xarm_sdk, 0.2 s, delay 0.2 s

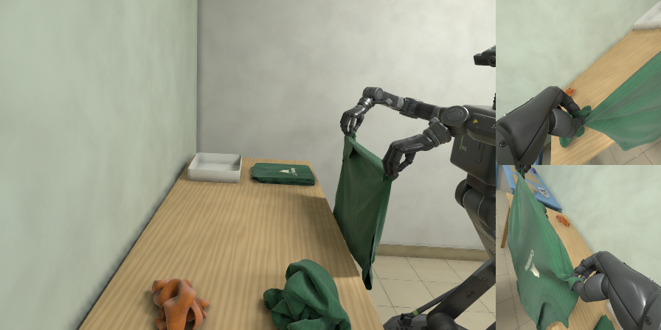R 449 -278 350, 16 13 -98, 75 63 21, 0, tips 18 46 122, 24 60 125, 4 61 126, -13 54 122, -28 56 109. L 449 291 349, 20 -2 -98, -97 9 -21, 0, tips 17 -46 121, 16 -59 125, 4 -58 125, -12 -52 122, -28 -54 110. Base. Camera 859 1379 678, 3 -96 -29, -100 -4 5
right.set_servo_cartesian([448.6, -278.2, 349.6, 168.0, -0.1, 129.8])
right.set_gripper_position(0)
right.move_thumb(17.6, 45.9, 121.5)
right.move_index(24.1, 60.2, 125.4)
right.move_middle(3.6, 60.9, 125.6)
right.move_ring(-12.7, 54.4, 121.7)
right.move_little(-28.0, 56.5, 109.4)
left.set_servo_cartesian([448.5, 291.4, 349.4, -168.1, 0.0, -95.0])
left.set_gripper_position(0)
left.move_thumb(16.8, -45.7, 120.9)
left.move_index(16.1, -59.3, 125.4)
left.move_middle(4.1, -57.7, 125.1)
left.move_ring(-12.4, -51.8, 122.0)
left.move_little(-28.0, -54.2, 109.6)
base.move(0.0, 0.0, 0.0)

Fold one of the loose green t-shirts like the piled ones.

right.set_servo_cartesian([452.8, -279.1, 323.7, 168.0, 0.0, 129.7])
right.move_thumb(19.9, 73.3, 105.2)
right.move_index(20.1, 39.4, 116.3)
right.move_middle(4.4, 48.7, 120.1)
right.move_ring(-12.6, 54.2, 122.0)
right.move_little(-28.0, 56.4, 109.5)
left.set_servo_cartesian([453.2, 291.7, 322.6, -168.1, 0.1, -95.0])
left.move_thumb(20.0, -72.5, 105.1)
left.move_index(19.2, -37.3, 116.3)
left.move_middle(4.7, -47.3, 120.0)
left.move_ring(-12.4, -51.7, 121.9)
